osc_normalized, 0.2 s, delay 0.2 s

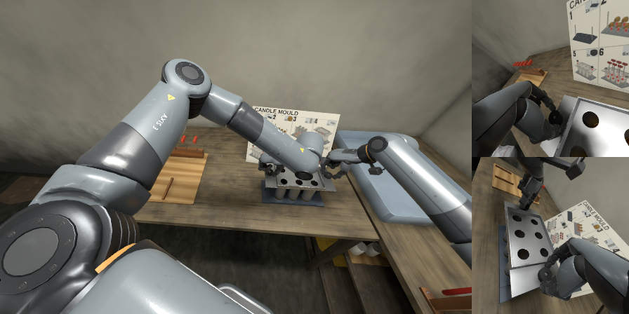R 656 -115 157, -1 -1 -100, 37 93 -1, 14, tips 17 25 124, 25 66 126, 6 44 75, -13 40 67. L 554 105 157, 0 0 -100, -18 -98 0, 15, tips 16 -24 124, 25 -67 125, 6 -44 75, -13 -40 66. Base. Head 27 45. Camera 123 37 647, 63 32 -70, 46 -89 0

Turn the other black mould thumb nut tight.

[-0.003, -0.011, 0.000, -0.010, -0.002, -0.551, 1.00, 0.008, 0.060, -0.018, -0.004, -0.058, -0.020, 0.000, 0.003, -0.020, 0.000, -0.005, -0.019, 0.003, 0.003, 0.000, 0.001, 0.002, -0.554, 1.00, 0.007, -0.068, -0.020, -0.007, 0.062, -0.022, 0.000, 0.000, -0.019, 0.000, 0.000, -0.014, 0.000, 0.000, 0.000, 0.000, 0.000]
